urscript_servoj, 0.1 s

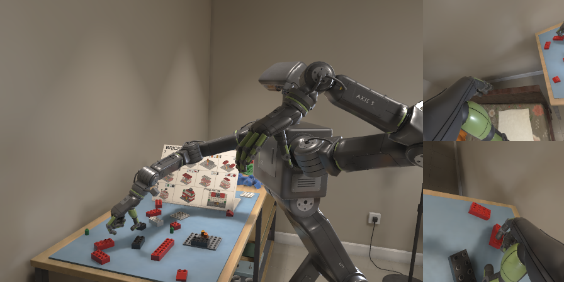R joints 68 27 -82 77 50 -52 38, 606 -87 855, 0 -1 -100, 94 35 -1, 33, tips 15 13 110, 15 80 110, 6 44 74, -10 40 66, -21 39 59. L joints 59 119 -19 123 115 -81 20, 276 403 1228, 0 0 -100, -100 0 0, 96, tips 15 12 123, 21 -106 124, 4 -106 125, -13 -107 122, -28 -104 102. Torso joints 439. Base. Camera 567 1095 1410, -23 -96 -18, -97 23 3
servoj([1.1933, 0.4740, -1.4390, 1.3461, 0.8726, -0.9149, 0.6546]) # right
rq_move(166) # right
set_thumb([0.015, 0.013, 0.110]) # right
set_index([0.015, 0.080, 0.110]) # right
set_middle([0.006, 0.044, 0.074]) # right
set_ring([-0.010, 0.040, 0.066]) # right
set_little([-0.021, 0.039, 0.059]) # right
servoj([1.0349, 2.0688, -0.3367, 2.1426, 2.0108, -1.4060, 0.3554]) # left
rq_move(0) # left
set_thumb([0.015, 0.012, 0.123]) # left
set_index([0.021, -0.106, 0.124]) # left
set_middle([0.004, -0.106, 0.125]) # left
set_ring([-0.013, -0.107, 0.122]) # left
set_little([-0.028, -0.104, 0.102]) # left
set_torso([0.439])
set_base([0.000, 0.000, 0.0000])

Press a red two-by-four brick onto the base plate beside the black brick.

servoj([1.2245, 0.3505, -1.4137, 1.0270, 1.0839, -0.8155, 0.3052]) # right
set_little([-0.022, 0.039, 0.059]) # right
servoj([1.0359, 2.0690, -0.3374, 2.1429, 2.0113, -1.4059, 0.3552]) # left
set_base([0.000, 0.000, -0.0001])
